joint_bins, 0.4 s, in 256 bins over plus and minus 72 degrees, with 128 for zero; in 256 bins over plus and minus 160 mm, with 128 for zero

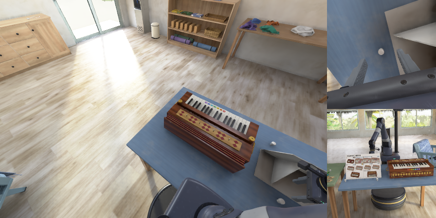R joints 35 32 100 1 48 55, 387 -224 164, 0 1 -100, 100 0 0, 66. Torso joints 495. Base. Camera 1 199 775, 50 38 -78, 61 -79 0

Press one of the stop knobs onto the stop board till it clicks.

137 146 123 128 115 119 154 128 128 128 128
